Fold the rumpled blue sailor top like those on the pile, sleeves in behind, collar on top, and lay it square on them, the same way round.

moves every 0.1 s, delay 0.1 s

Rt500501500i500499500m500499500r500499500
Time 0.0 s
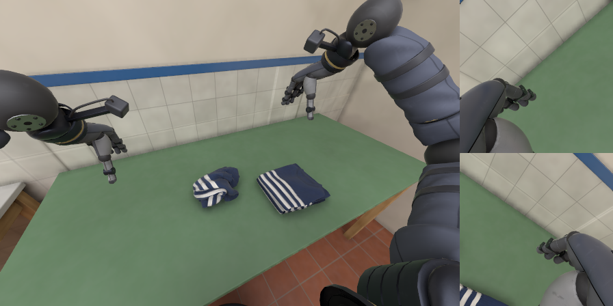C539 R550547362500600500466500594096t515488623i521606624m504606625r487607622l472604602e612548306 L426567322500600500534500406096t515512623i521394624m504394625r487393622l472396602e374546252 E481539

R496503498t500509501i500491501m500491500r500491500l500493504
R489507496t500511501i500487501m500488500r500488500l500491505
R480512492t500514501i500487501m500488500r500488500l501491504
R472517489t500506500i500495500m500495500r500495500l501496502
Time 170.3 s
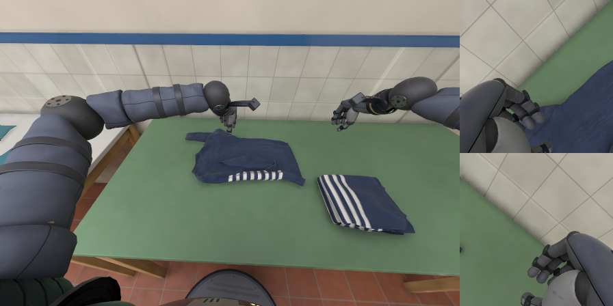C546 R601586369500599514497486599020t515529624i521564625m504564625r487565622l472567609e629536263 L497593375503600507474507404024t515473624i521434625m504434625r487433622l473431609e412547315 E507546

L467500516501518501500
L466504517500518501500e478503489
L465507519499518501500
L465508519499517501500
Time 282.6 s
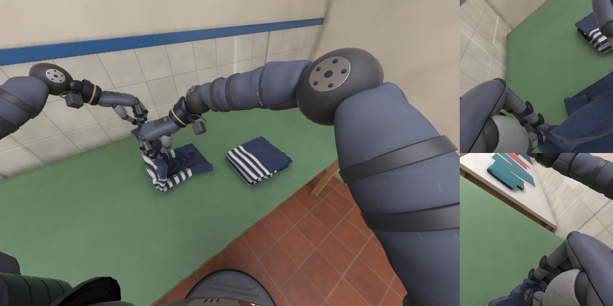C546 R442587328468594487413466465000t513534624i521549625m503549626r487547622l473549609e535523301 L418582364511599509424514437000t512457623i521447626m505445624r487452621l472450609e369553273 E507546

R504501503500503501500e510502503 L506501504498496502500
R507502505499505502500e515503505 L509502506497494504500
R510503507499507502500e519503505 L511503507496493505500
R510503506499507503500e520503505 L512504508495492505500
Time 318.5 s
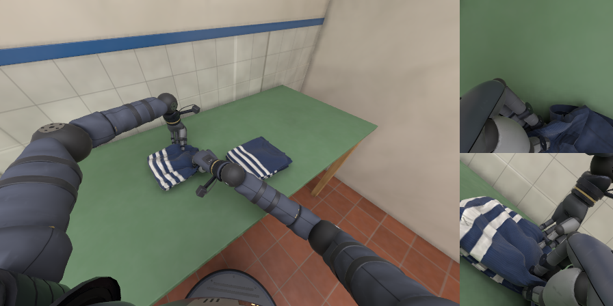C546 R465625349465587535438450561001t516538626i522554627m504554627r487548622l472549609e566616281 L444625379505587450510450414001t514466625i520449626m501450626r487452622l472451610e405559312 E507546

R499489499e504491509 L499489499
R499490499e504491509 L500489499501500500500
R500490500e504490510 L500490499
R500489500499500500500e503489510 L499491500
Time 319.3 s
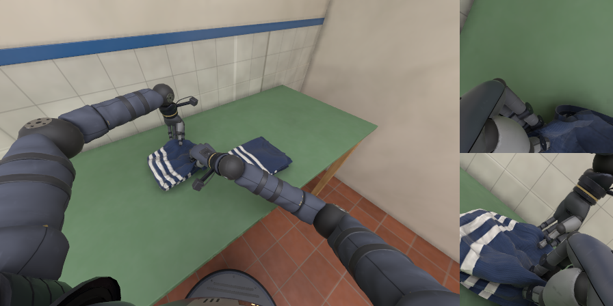C546 R465617348466587534438452561001t516538626i522554627m504554627r487548622l472549609e569608288 L444617379505587451510451413001t514466625i520449626m501450626r487452622l472451610e404556311 E507546

R499492500499500500500e503490508 L500492500501500500500
R499494500e502491507 L500494500
R500497499e502494504
hold
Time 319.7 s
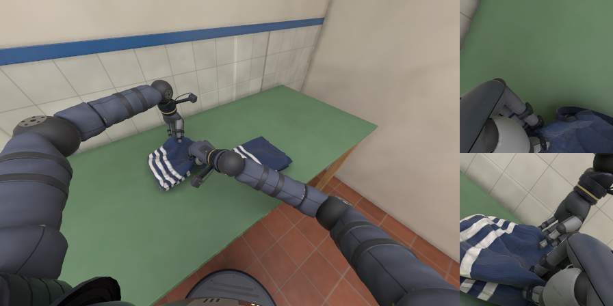C546 R465614348466588533437452562001t516538626i522554627m504554627r487548622l472549609e571603292 L443614379505588452510452413001t514466625i520449626m501450627r487452622l472451610e403554311 E507546

hold
hold
hold
hold
L500499500
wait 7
R500497499 L500497499
R499493499500500499500e501490507 L499494498501500500500
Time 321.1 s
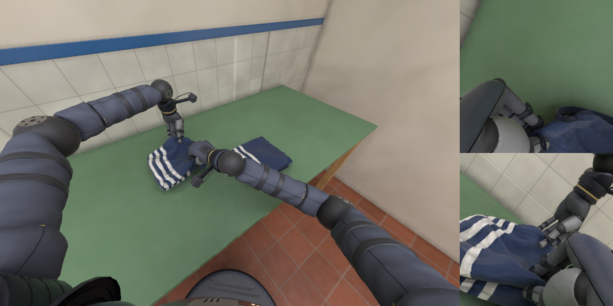C546 R465614348466588533437452562001t516538626i522554627m504554627r487548622l472549609e571603292 L443614379505588452510452413001t514466625i520449626m501450627r487452622l472451610e403554311 E507546

R498489498499500499500e502482512 L498490498502500500500
R498487497499500498500e501483511 L498487498503501500500
R498486497498500498500 L498485498503501500500
R498486497 L498485498503501500500
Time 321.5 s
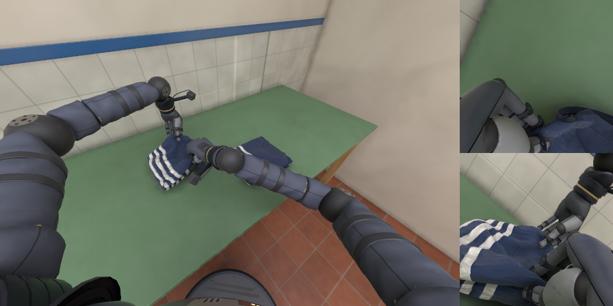C546 R464609347468589532436454562001t516538626i522554627m504554627r487548622l472549609e571596297 L443609378505589455509455411001t514466625i520449626m501450627r487452622l472451610e400552309 E507546

R498486497499500499500 L497486498503500500500
R498485497499500498500e498484509 L498486498502500500500
R498485496498500498500e500479511 L498486498502500500500
R499486496e501480510 L499486497502501501500
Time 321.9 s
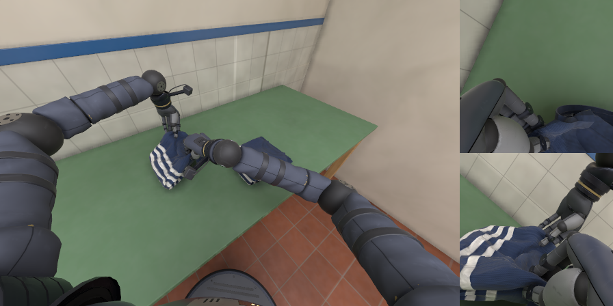C546 R463603346470590531436457563001t516538626i522554627m504554627r487548622l472549609e570590300 L442603377505591458509458410001t514466625i520449626m501450627r487452622l472451610e397550307 E507546

R500486496499500499500e500485507 L500486497502501501500
R501485497498500499500 L501485497502501500500
R501485497498500499500 L501486497502500500500
R500486496499500499500 L501486497502500500500
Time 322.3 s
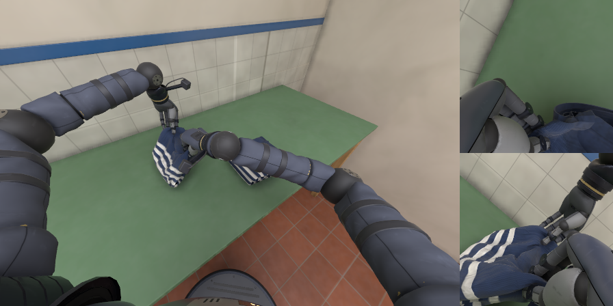C546 R463597344471592528435460564001t516538626i522554627m504554627r487548622l472549609e570584303 L441597376504592461508461408001t514466625i520449626m501450627r487452622l472451610e396548306 E507546

R500486496499500498500 L501486497
R501485496 L501485497501501500500
R501485496498500499500 L501486497502501500500
R501486497498500499500 L501486496
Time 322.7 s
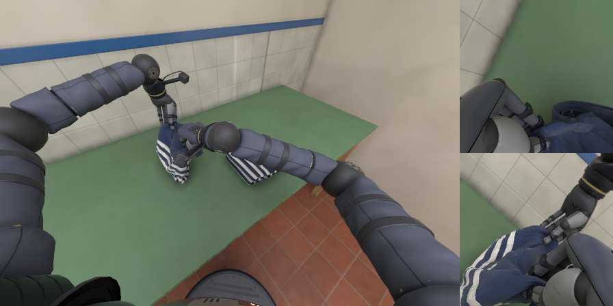C546 R463591343473592527434462565001t516538626i522554627m504554627r487548622l472549609e569579305 L442591375504593464507463407001t514466625i520449626m501450627r487452622l472451610e395545305 E507546

R500489497499500499500 L501488497501500501500
R500492498 L501492498501500501500e499493498
R500496499 L501496499501500500500
hold
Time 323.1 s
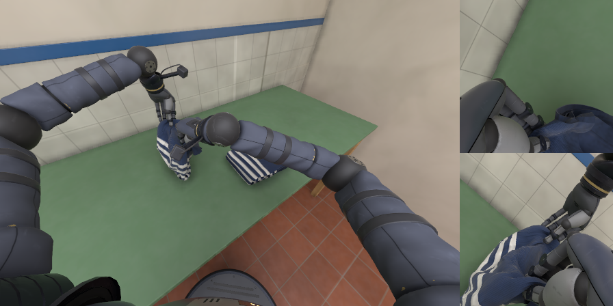C546 R463587342474593526434464565001t516538626i522554627m504554627r487548622l472549609e568577306 L442587374503594465508465407001t514466625i520449626m501450627r487452622l472451610e394543304 E507546

hold
hold
hold
hold
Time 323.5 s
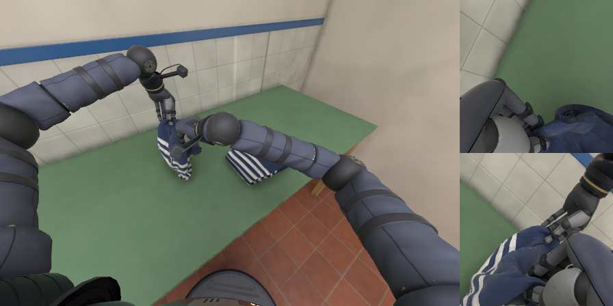C546 R463587342474593526434464565001t516538626i522554627m504554627r487548622l472549609e568577305 L442587374503594466507465406001t514466625i520449626m501450627r487452622l472451610e394543304 E507546

hold
hold
hold
hold
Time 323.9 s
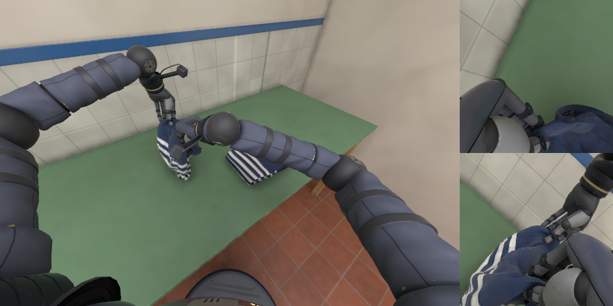C546 R463587342474593526434464565001t516538626i522554627m504554627r487548622l472549609e568577306 L442587374503594466507465406001t514466625i520449626m501450627r487452622l472451610e394543304 E507546

hold
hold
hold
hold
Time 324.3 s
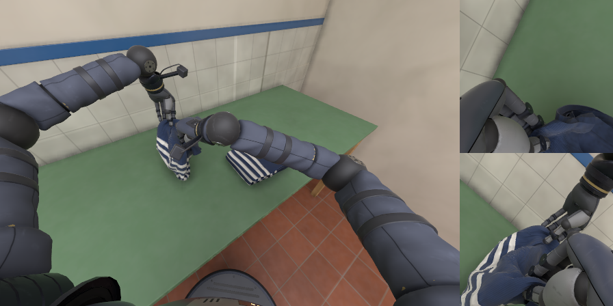C546 R463587342474593526434464565001t516538626i522554627m504554627r487548622l472549609e568577306 L442587374503594466507465406001t514466625i520449626m501450627r487452622l472451610e394543304 E507546

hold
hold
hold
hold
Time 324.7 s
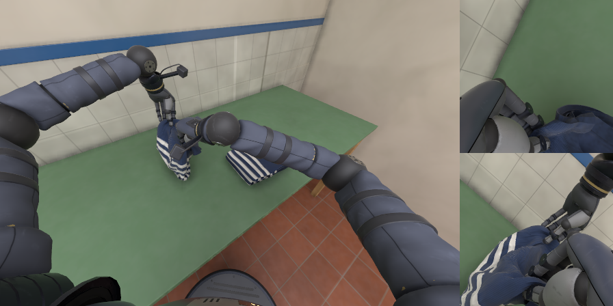C546 R463587342474593526434464565001t516538626i522554627m504554627r487548622l472549609e568577306 L442587374503594466507465406001t514466625i520449626m501450627r487452622l472451610e394543304 E507546

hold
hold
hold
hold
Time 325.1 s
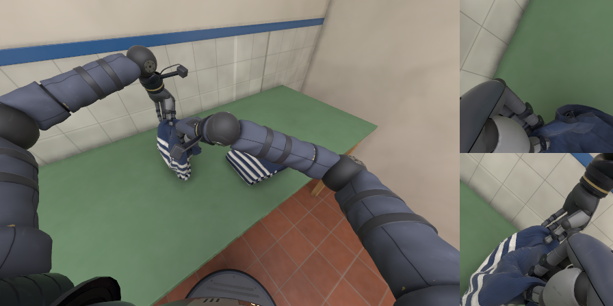C546 R463587342474593526434464565001t516538626i522554627m504554627r487548622l472549609e568577306 L442587374503594466507465406001t514466625i520449626m501450627r487452622l472451610e394543304 E507546

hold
R502496499 L501496499
R504492498 L503492499501501500500
R506487498499501499500 L507487498
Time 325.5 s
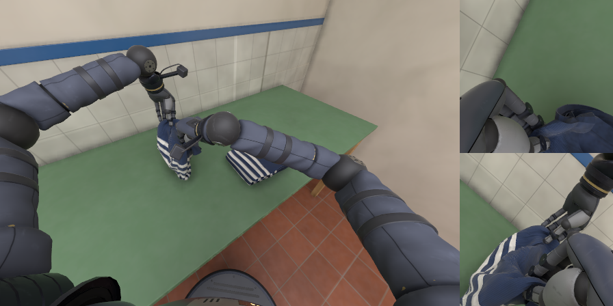C546 R464586342474593526434464565001t516538626i522554627m504554627r487548622l472549609e569576306 L442586374503594466507466406001t514466625i520449626m501450627r487452622l472451610e394543304 E507546

R508485497e501492502 L508485497501501500500
R508483497e503494501 L508484497501501501500
R508484497 L508484497501501501500
R509483497499500499500 L509483497501502500500
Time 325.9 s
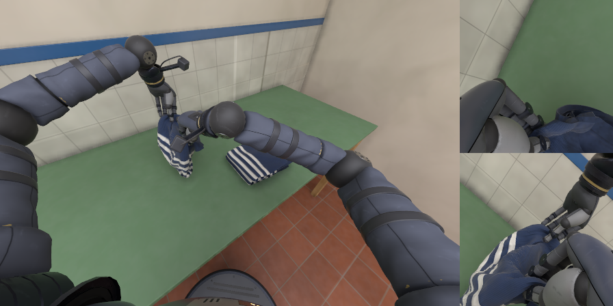C546 R467579341475594525434465566001t516538626i522554627m504554627r487548622l472549609e570573306 L446580373502594467506467406001t514466625i520449626m501450627r487452622l472451610e396540304 E507546

R509484497 L509484497501502500500
R509485497 L510485497501501500500
R511488497500501500500 L511487496501501500500
R513491496 L514491496501501500500
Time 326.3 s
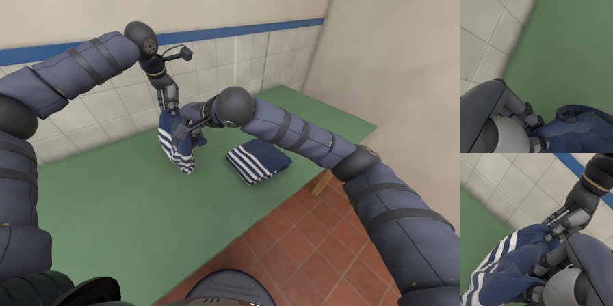C546 R471573339476594524434466567001t516538626i522554627m504554627r487548622l472549609e573569307 L450573372501595469504469405001t514466625i520449626m501450627r487452622l472451610e398538305 E507546

R515493496499501499500 L515493496
R516494495499501499500 L516494496
R517495495499501499500 L517495495501501500500
R516496495499501500500 L518496495
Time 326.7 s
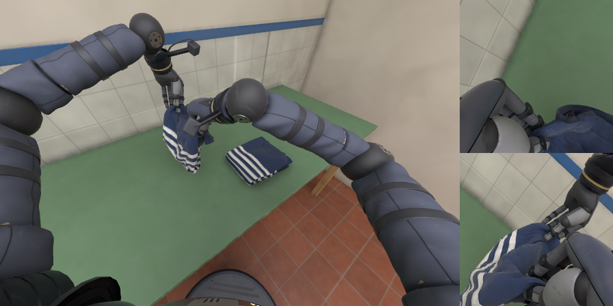C546 R478570338477594524435467568001t516538626i522554627m504554627r487548622l472549609e579567306 L456570370501595470503470405001t514466625i520449626m501450627r487452622l472451610e401536307 E507546

R517496495499502500500e512502496 L517495495501501500500e508493503
R517496495 L517495495
R516495495499501499500 L517496495500501500500
R516495495 L517496495500501500500
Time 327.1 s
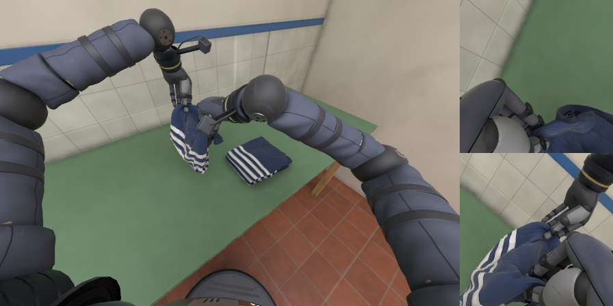C546 R485568336478595523436468570001t516538626i522554627m504554627r487548622l472549609e584567304 L464568368501596471502471404001t514466625i520449626m501450627r487452622l472451610e404534309 E507546

R516495495500501499500 L517495496501501500500
R517496495 L517495496
R517496495499501499500 L518496495
R517497496 L517498496500501500500
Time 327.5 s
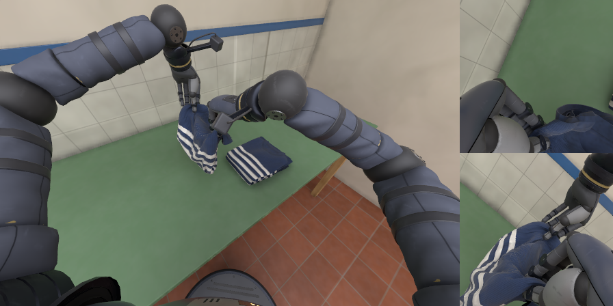C546 R492566334480595523436469571001t516538626i522553627m504554627r487548622l472549609e590566302 L471567367500596471501471404001t514466625i520449626m501450627r487452622l472451610e409533311 E507546

R517498497499501500500 L517499497
R517500498 L517500497501501500500
R517501498499501499500 L518500497
R518501497 L518500498e512495503
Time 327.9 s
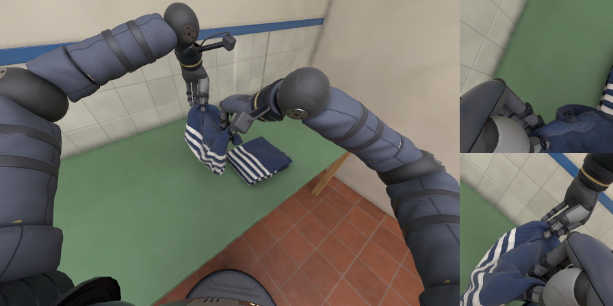C546 R500566332480595522437470572001t516538626i522553627m504554627r487548622l472549609e596566298 L479566365500596472499472404001t514466625i520449626m501450627r487452622l472451610e413532313 E507546

R518500497500501500500 L518500498500501500500
R518500498499501500500 L518500498501501500500
R517500498499501499500 L519501497
R517501498 L518501497
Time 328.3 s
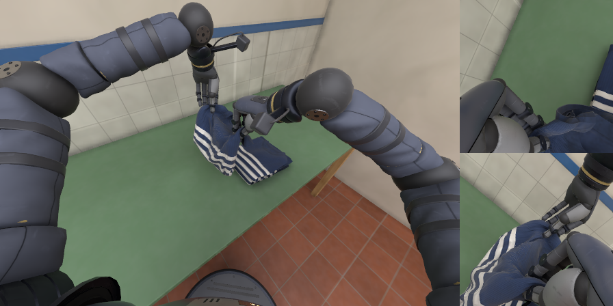C546 R508566332481596522438471573001t516538626i522553627m504554627r487548622l472549609e603566295 L487566365499596473498473404001t514466625i520449626m501450627r487452622l472451610e419530314 E507546

R517501498500501499500 L517501498500501500500
R518501497499501500500e513504489 L518501498
R518500497499501500500e513506489 L518500498501501500500
R518500498 L518500498
